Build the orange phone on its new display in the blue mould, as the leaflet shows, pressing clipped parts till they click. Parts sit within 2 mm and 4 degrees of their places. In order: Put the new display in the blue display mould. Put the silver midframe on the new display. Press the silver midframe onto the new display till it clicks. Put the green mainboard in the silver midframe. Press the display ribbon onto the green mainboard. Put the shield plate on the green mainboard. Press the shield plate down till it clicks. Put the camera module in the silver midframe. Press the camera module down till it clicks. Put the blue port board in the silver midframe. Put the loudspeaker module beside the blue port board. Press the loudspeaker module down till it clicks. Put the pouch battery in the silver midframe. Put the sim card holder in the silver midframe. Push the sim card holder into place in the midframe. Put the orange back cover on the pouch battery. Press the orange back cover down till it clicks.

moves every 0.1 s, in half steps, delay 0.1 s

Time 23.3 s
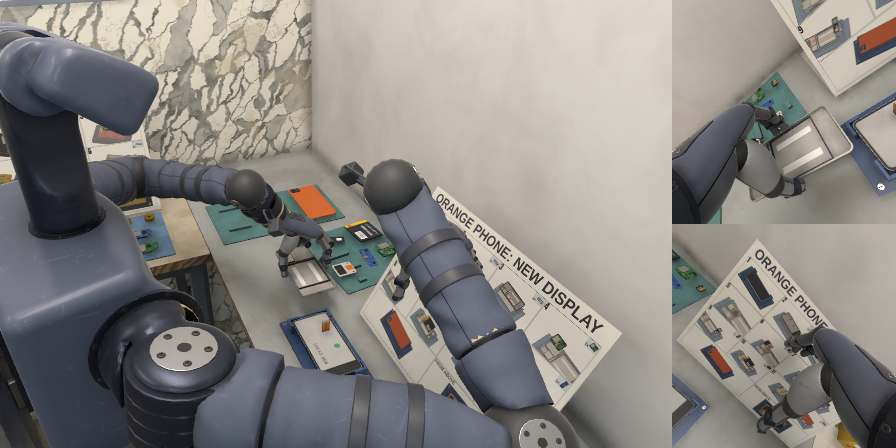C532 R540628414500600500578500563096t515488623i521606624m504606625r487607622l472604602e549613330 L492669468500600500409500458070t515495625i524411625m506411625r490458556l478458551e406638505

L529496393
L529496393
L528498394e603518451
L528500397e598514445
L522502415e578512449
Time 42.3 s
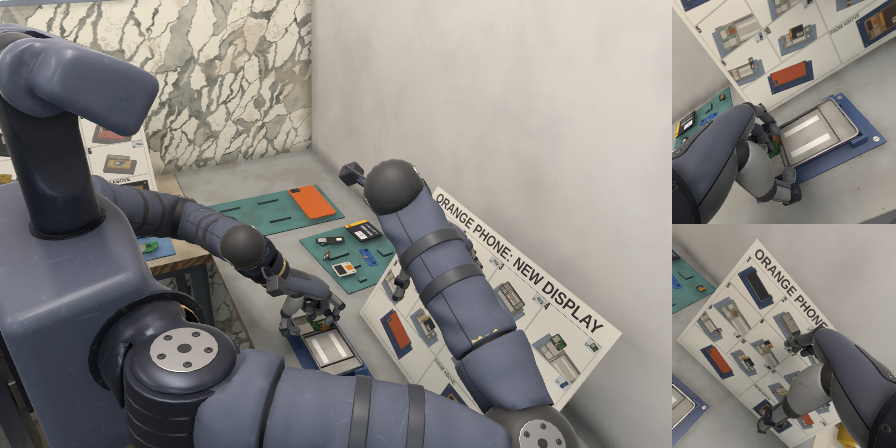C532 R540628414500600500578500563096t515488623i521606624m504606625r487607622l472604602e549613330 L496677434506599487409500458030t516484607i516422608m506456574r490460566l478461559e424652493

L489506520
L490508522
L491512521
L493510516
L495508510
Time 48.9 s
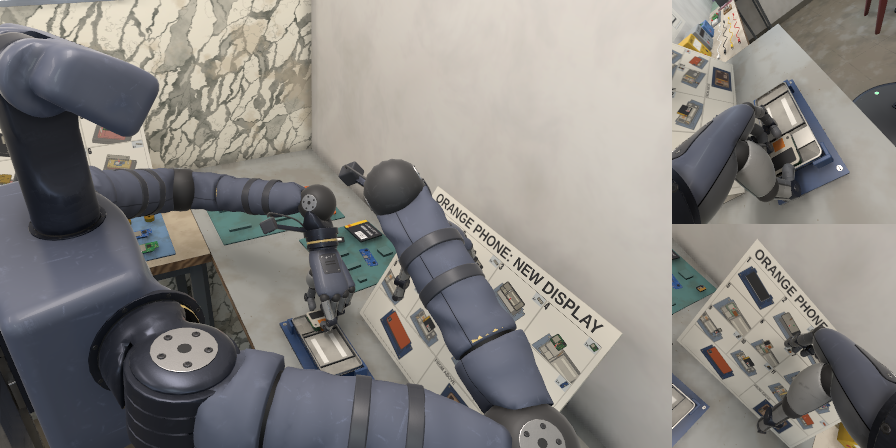C532 R540629414500600500578500563096t515488623i521606624m504606625r487607622l472604602e549613330 L498680445487599494458500591025t516481607i516426608m506456571r490460563l479460557e424640500

L498502501502500493500
L497504500502500493500
L497504500502500496500
hold
hold
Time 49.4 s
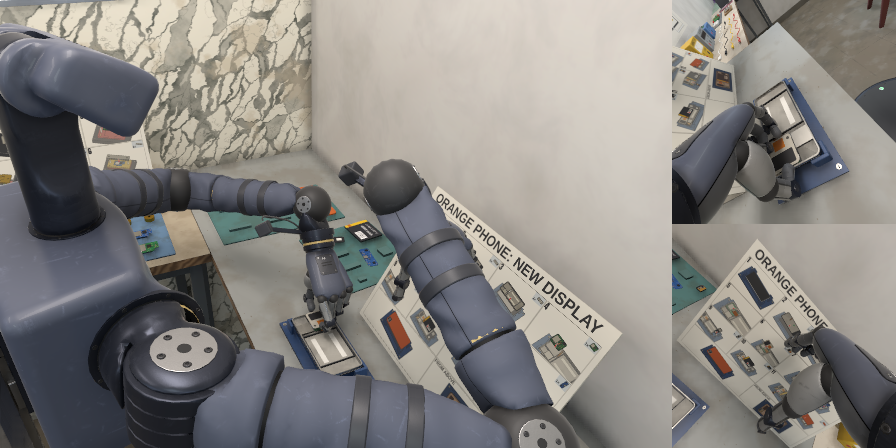C532 R540629414500600500578500563096t515488623i521606624m504606625r487607622l472604602e549613330 L498680445491600496458500591025t516481607i516426608m506456571r490460563l479460557e422641500

Lt500499500i500501500
L500500500t500499500
Lt500501500i500499500
Lt499502500i500498500
Lt499503501i500497500
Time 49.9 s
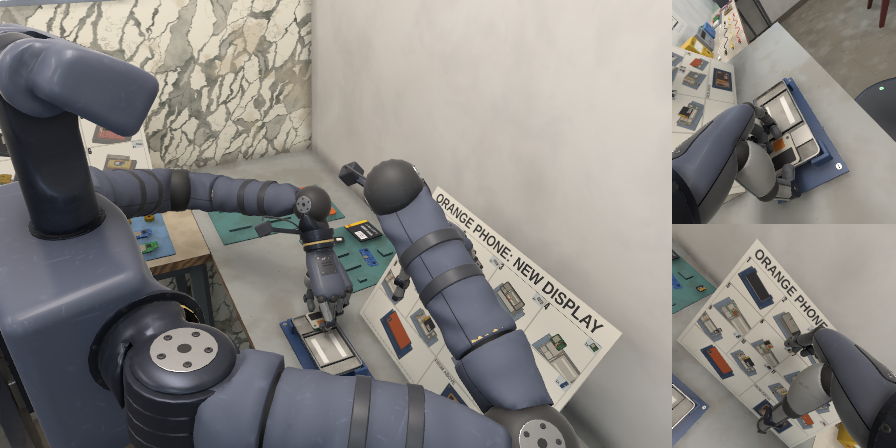C532 R540629414500600500578500563096t515488623i521606624m504606625r487607622l472604602e549613330 L498680445491600496458500591026t516481607i516426608m506456571r490460563l479460557e422641500

L500500500t500502500i500497499m500500501r500500501l500500501
Lm500500502r500500502l500500502
Lm500500503
L502500499i500499500r500500502
L505494490
L511490482500500503500l500501501
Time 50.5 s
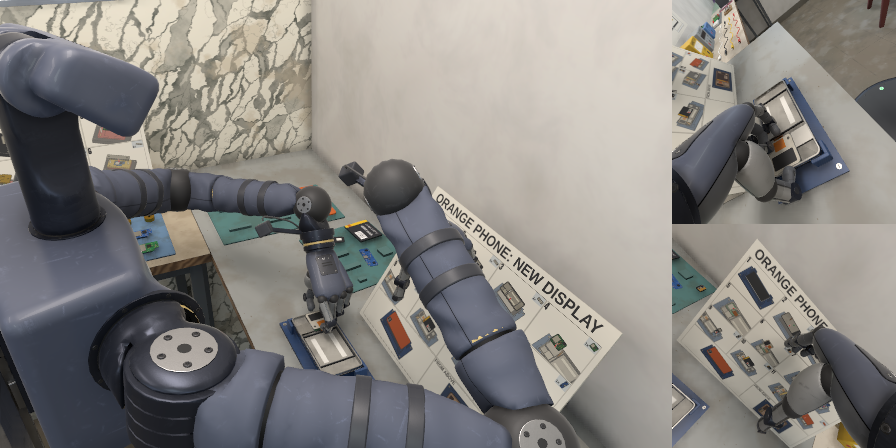C532 R540629414500600500578500563096t515488623i521606624m504606625r487607622l472604602e549613330 L498680445491600496458500591029t516483607i516422607m506456574r490460565l479460559e423641500

L518494474500500506500
L519500470498500507500
L513500481
L505498493
hold
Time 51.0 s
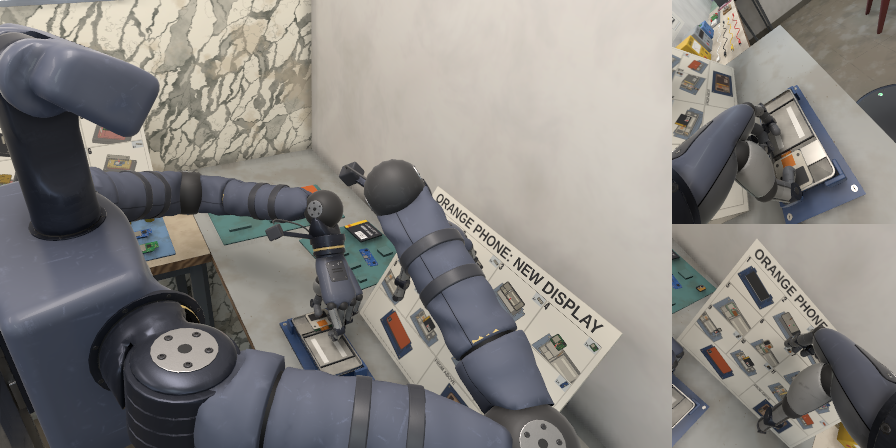C532 R540629414500600500578500563096t515488623i521606624m504606625r487607622l472604602e549613330 L501679439487599495458499591029t516483607i516422607m506456574r490460566l478461560e429641497

hold
L500502500
L500506500
L498510501
L498514501
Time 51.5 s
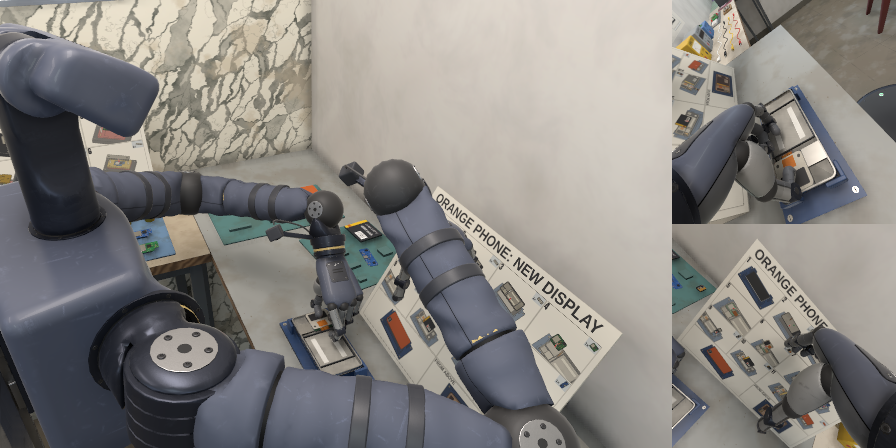C532 R540629414500600500578500563096t515488623i521606624m504606625r487607622l472604602e549613330 L501680439487599495458500591029t516483607i516422607m506456574r490460566l478461560e429641497

L500514500
L500518500t499501500
L500518500498500501500
Lt499502501
L499516498
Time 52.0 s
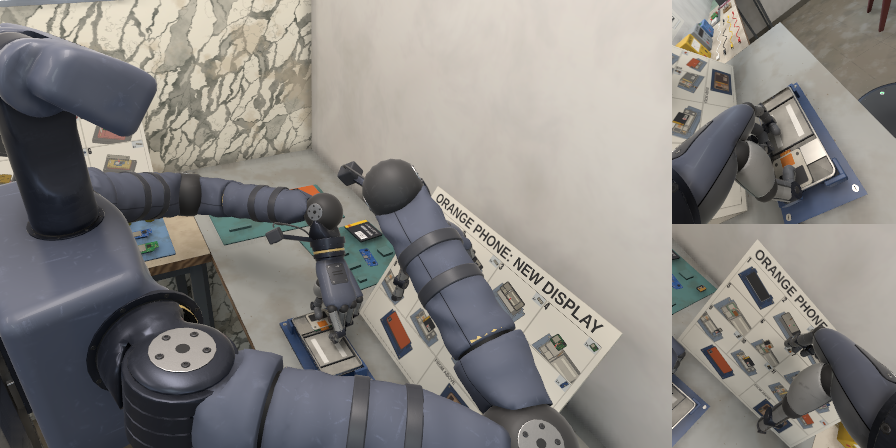C532 R539628413500600500578500563096t515488623i521606624m504606625r487607622l472604602e549613330 L502681439488599495458499591029t517483606i516422607m506456574r490460566l478461560e429642497

Lt498502501
L498514501t499496500i500504500
L495496510t499495500i500505500
L494478524497496500500t500495500
L489470554497474500500t500497500i500505501e453480528
L480474584500452500500i501505501e422476538
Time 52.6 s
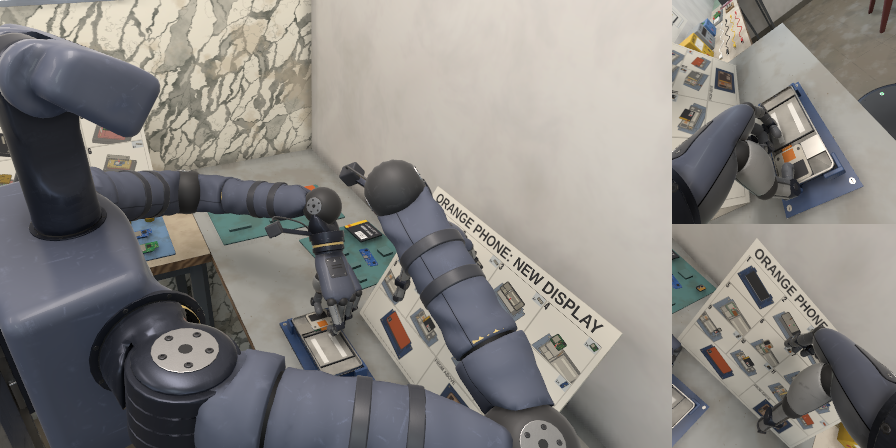C532 R540629414500600500578500563096t515488623i521606624m504606625r487607622l472604602e549613330 L500678445488599493451500587022t516478607i517427607m506456574r490460566l478461560e425640500

L478486600500442500500t500499500e409480536
L488496603499440498500t500501500i500502499e416486525
L509500600500440500500t501493498i501509497m500500498r500500498l501499498
L533500593500440500500t500499499i500502499m500501500r499500500l501500500
L556502581500440500500t501494498i501506498m500500498r500500498l500499498
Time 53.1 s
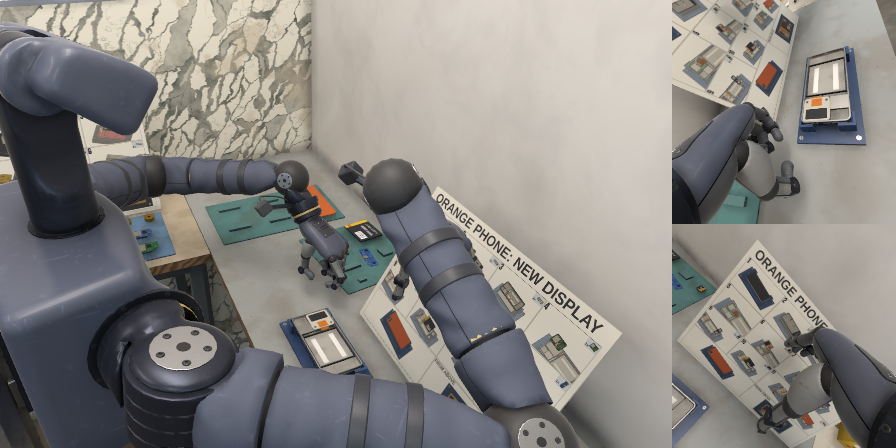C532 R540628414500600500578500563096t515488623i521606624m504606625r487607622l472604602e549613330 L501676471493599488413500549013t517474605i518436606m506456573r490460565l479461559e407636506

L573502569500440500500t500501501i499495501m500500501r500500501l500500501
L584500557500440500500m500500501
L590500549502440499500
L593500547503440500500
L592500545503440500500e575492480
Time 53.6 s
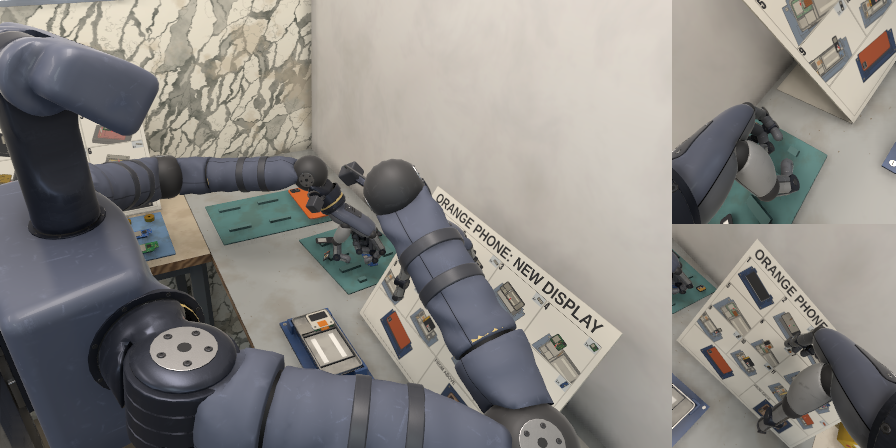C532 R540628414500600500578500563096t515488623i521606624m504606625r487607622l472604602e549613330 L523676487500599485400499495016t517474606i517431607m506457574r490460566l479461560e419636503

L592506545502438499500e578492475
L587512543502440499500
L566524531502454499500
L540532516503470500500
L515524505503484500500
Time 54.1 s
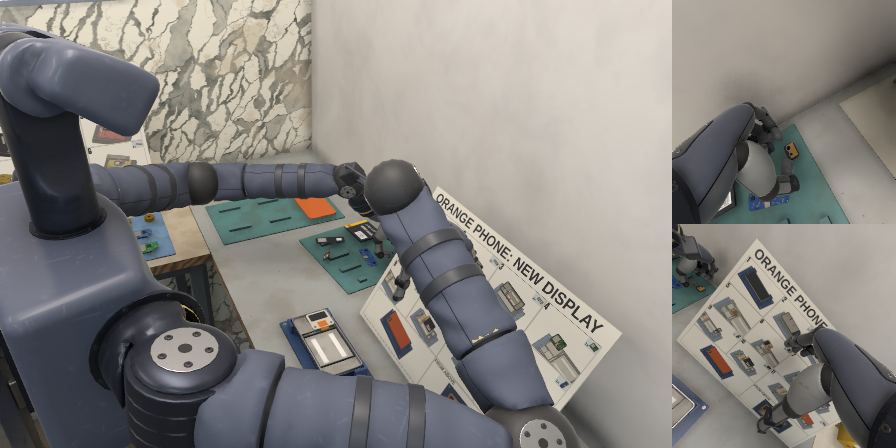C532 R540629414500600500578500563096t515488623i521606624m504606625r487607622l472604602e549613330 L542681497506599487412499452016t517475606i517431607m506457574r490460566l479461560e436636496

hold
hold
L502500499
hold
hold
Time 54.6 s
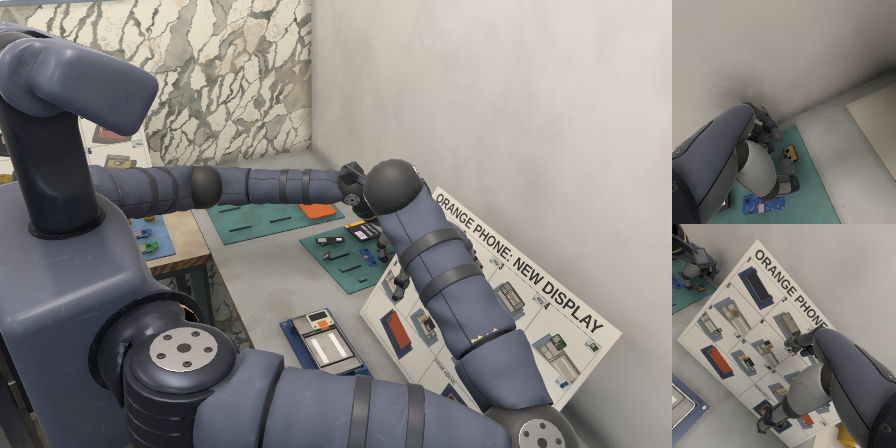C532 R540629414500600500578500563096t515488623i521606624m504606625r487607622l472604602e549613330 L542682497507599488414500449016t517475606i517431607m506457574r490460566l479461560e437636495

L499510498
L499520498
L500522500500502500500
L502514499
L502508499
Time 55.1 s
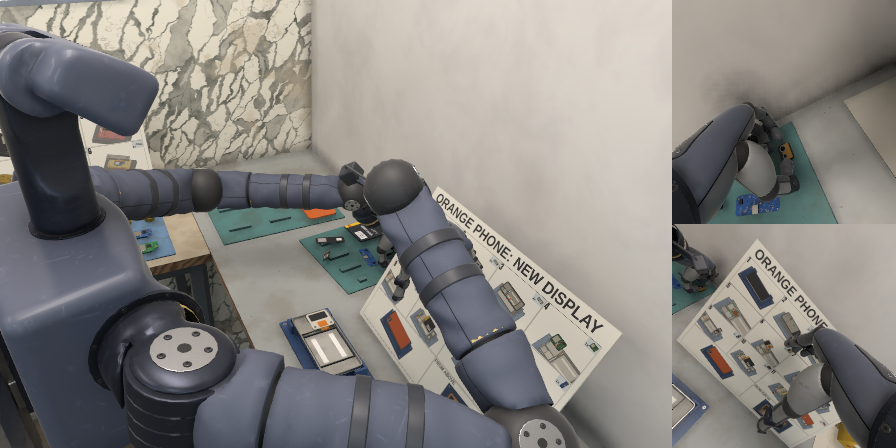C532 R540629414500600500578500563096t515488623i521606624m504606625r487607622l472604602e549613330 L542686497507599488413500450016t517475606i517431607m506457574r490460566l479461560e437638494

hold
L498500501
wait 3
Lt501495500i501504500
hold
Li501505500
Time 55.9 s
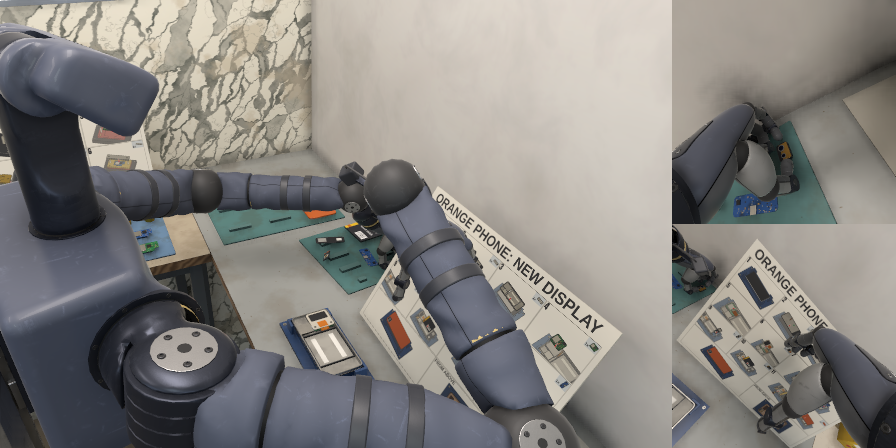C532 R540629414500600500578500563096t515488623i521606624m504606625r487607622l472604602e549613330 L542686497507599488413500450013t517473606i517433607m506457574r490460566l479461560e437638494

Lt500498500i500504500
Lt500502500i500501500
Lt500501499m500500498r500500498l500500498
L500498500m500500497
L500494500t500499499i500502499r500500498l500500498
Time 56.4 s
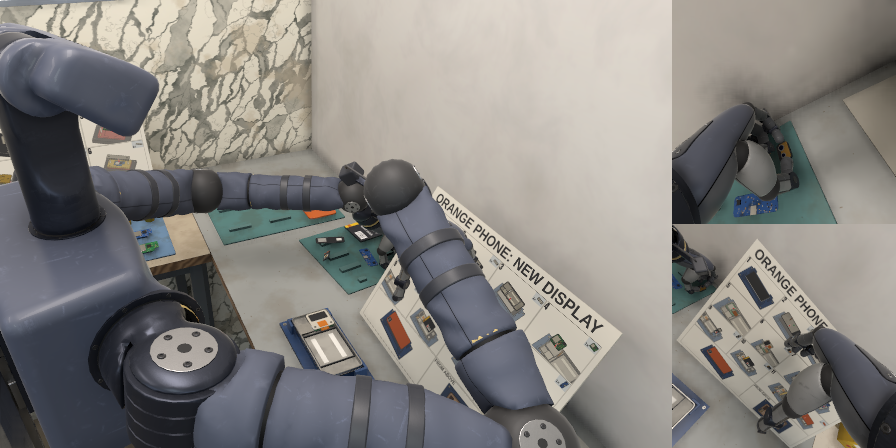C532 R540629414500600500578500563096t515488623i521606624m504606625r487607622l472604602e549613330 L542686497507599488413500450011t518472606i518435608m506457573r490460564l479461558e437638494

L499486498m500500498r500499498
L496478495l500500499
L483472483
L462468462500502500500
L439474442e453500525
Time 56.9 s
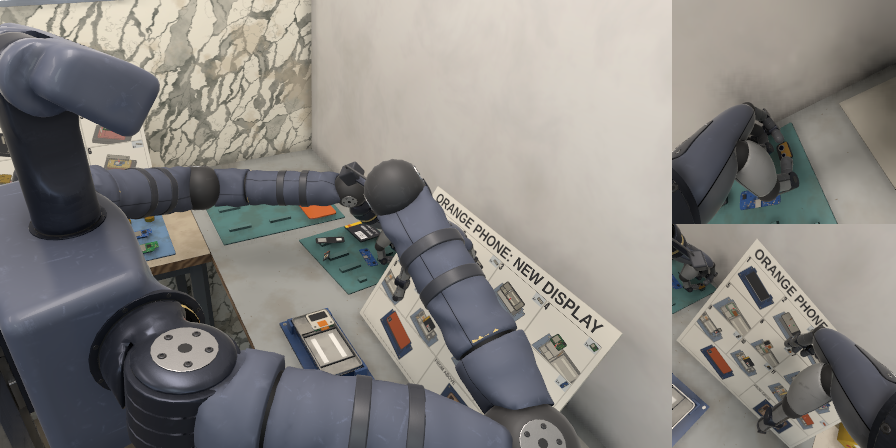C532 R540629414500600500578500563096t515488623i521606624m504606625r487607622l472604602e549613330 L538680493507599488413500451011t518472606i518435607m506457571r490459563l478461557e433637497

L425486428500504500500e444504524
L419496422e445510519
L418500417498504501500
L418500417498506501500
L417502419
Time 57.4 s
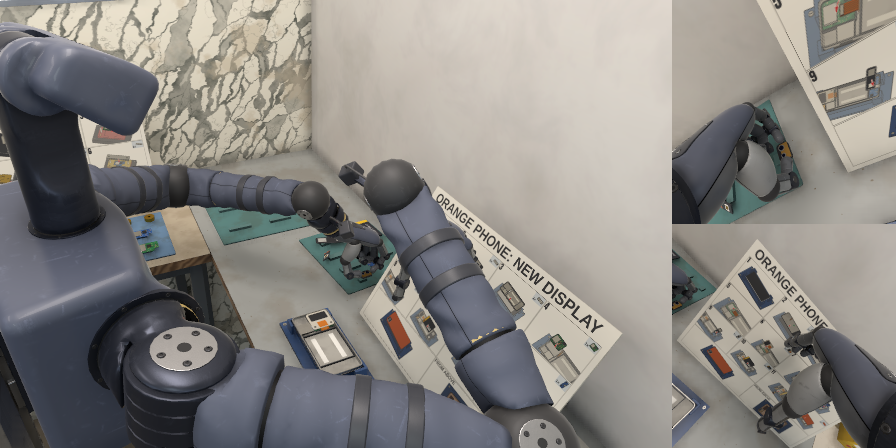C532 R540629414500600500578500563096t515488623i521606624m504606625r487607622l472604602e549613330 L518678472507599488411501454011t518472606i518435607m506457571r490459563l478461557e419640501

L417502419498504501500
L417502419498506501500e470510502
L420502419e479510500
L421504420500504503500e486516496
L434506433500504503500
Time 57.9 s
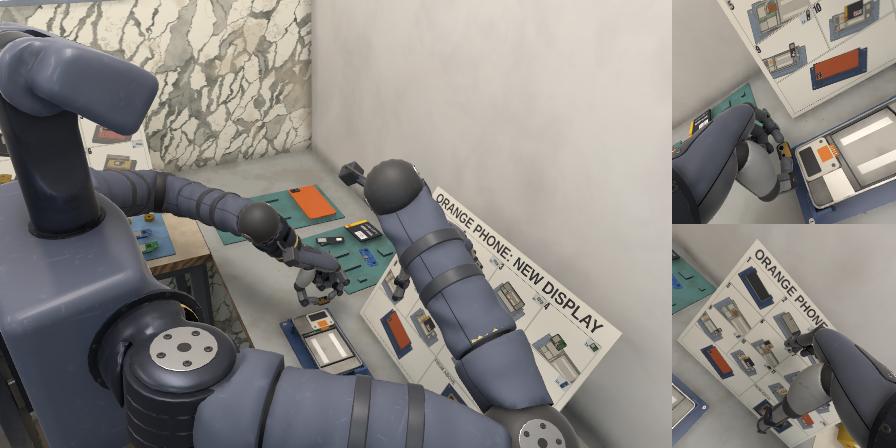C532 R540629414500600500578500563096t515488623i521606624m504606625r487607622l472604602e549613330 L496678451507599488410501457011t518472606i518435607m506457571r490459563l478461557e412644501

L455512454
L476510476498502501500
L489506491
hold
hold
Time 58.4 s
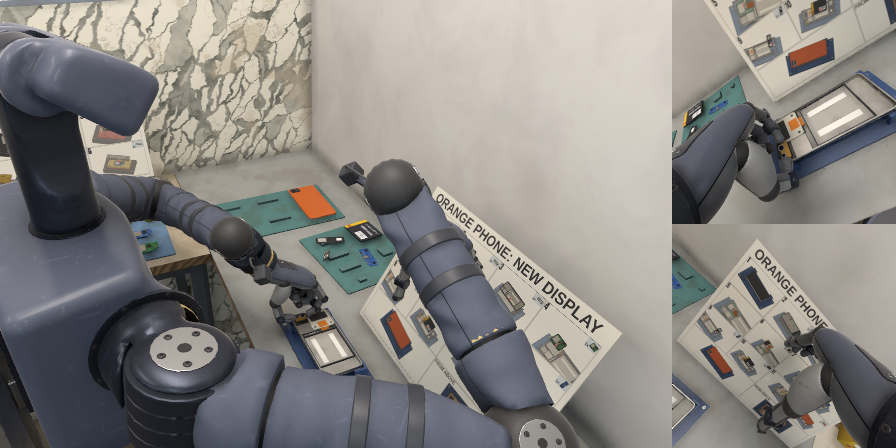C532 R540629414500600500578500563096t515488623i521606624m504606625r487607622l472604602e549613330 L490680445506599487409500458011t518472606i518435607m506457571r490459563l478461557e411647500

hold
L502504499
L502508499499498498500
hold
hold
hold
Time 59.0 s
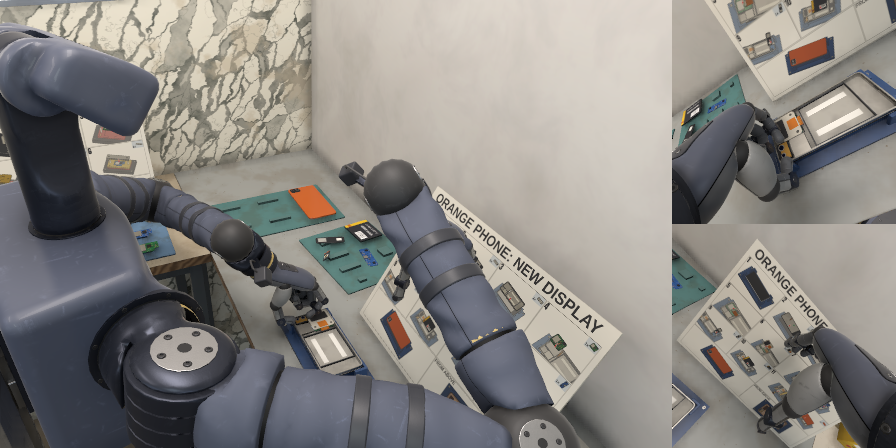C532 R540628414500600500578500563096t515488623i521606624m504606625r487607622l472604602e549613330 L490681445507599487410500457011t518472606i518435607m506457571r490459563l478461557e410647500

Li500501500
Lt500501500i500501500
Lt500502500i500498500
Lt500503501i500497500
Lt500502500m500500501r500500501l500500501
Lm500500502r500500502l500500502
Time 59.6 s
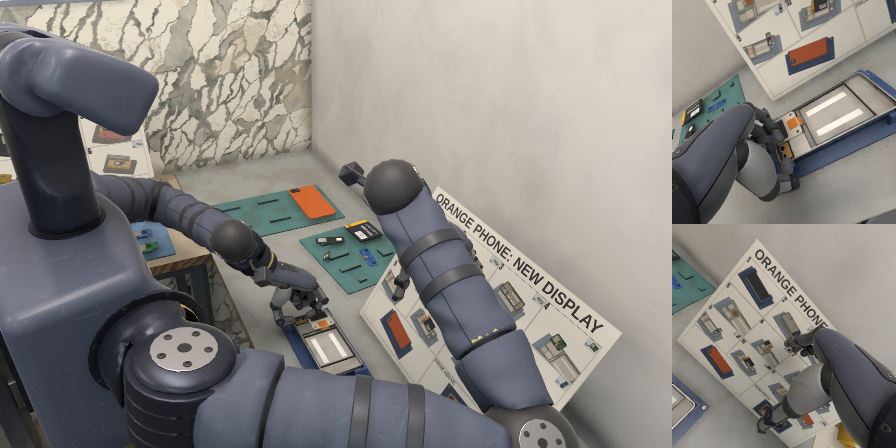C532 R540629414500600500578500563096t515488623i521606624m504606625r487607622l472604602e549613330 L490681445507599487410500457014t518474607i518433608m506457571r490459563l478461557e410647500

L496498498
L490492495498502504500m500500502r500500502
L485490492497502508500m500500502l501500501
L480494489496502511500r500501501
L481500490498502510500t499500500r500501501
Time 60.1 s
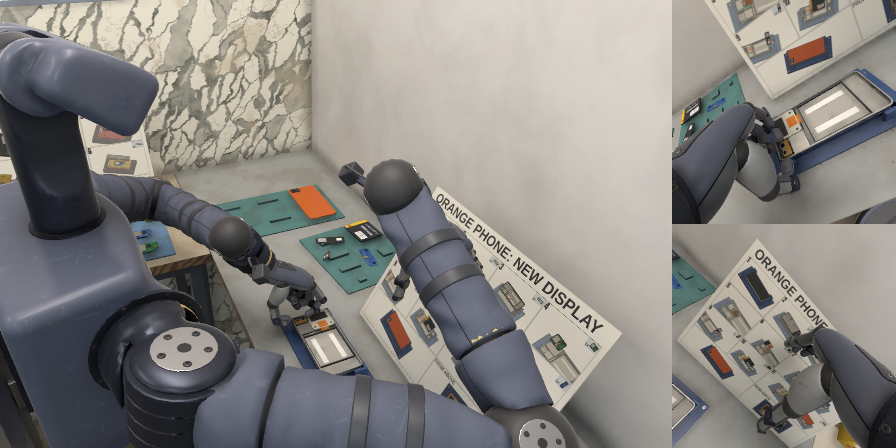C532 R540629414500600500578500563096t515488623i521606624m504606625r487607622l472604602e549613330 L487679443503599485409496458015t518474606i517432608m506457574r490459565l479461559e411647500

hold
hold
hold
L500502500
L500504500
L500508500
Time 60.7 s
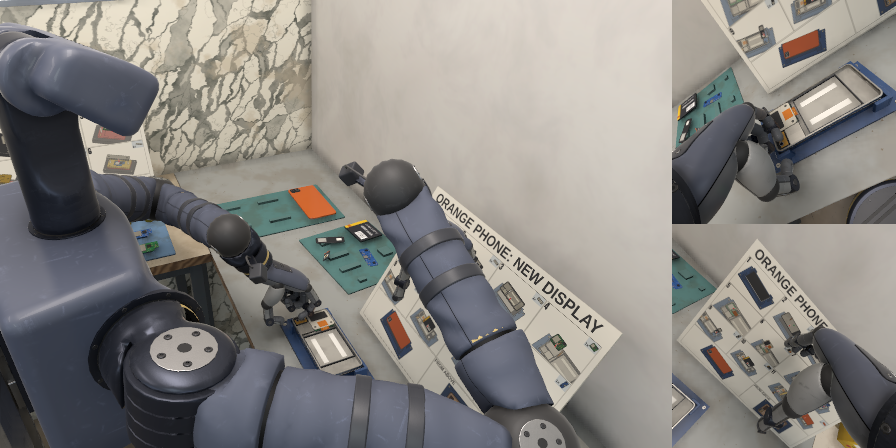C532 R540629414500600500578500563096t515488623i521606624m504606625r487607622l472604602e549613330 L485680442499599485409493459015t517474606i517432608m506457574r490460566l479461559e411647500

L500512500
L500512500
L497514500i499499501
hold
Li499498502
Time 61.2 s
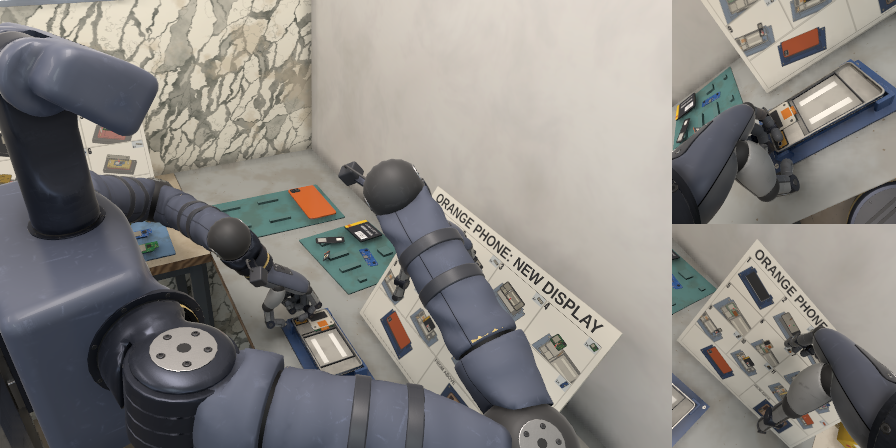C532 R540628414500600500578500563096t515488623i521606624m504606625r487607622l472604602e549613330 L486681442500599485409494459015t517474606i518433606m506457574r490460566l479461559e410647500

hold
Li499497503
L498506501t500501500i499496503
L504490507i499495503
L511474519i499495503
L532470546500506500500i499498501e496462520
